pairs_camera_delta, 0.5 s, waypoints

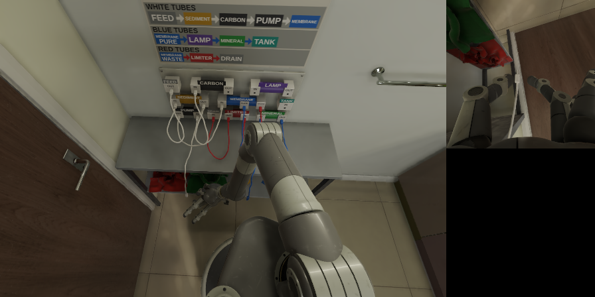R -138 264 1167, -71 28 65, -30 71 -63, 27, tips 0 -26 176, 30 125 157, 0 24 178, -30 122 159. Base. Head 22 60. Camera 1772, 0 -50 -86

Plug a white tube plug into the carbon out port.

position x=-9 y=+2 z=+8 rotation rx=+0.4 ry=+0.1 rz=+0.1 thumb thumb_x=+0 thumb_y=+0 thumb_z=+0 middle middle_x=+0 middle_y=+0 middle_z=+0 ring ring_x=+0 ring_y=+2 ring_z=-2 | base forward=+0 left=+0 turn_left=+0.0
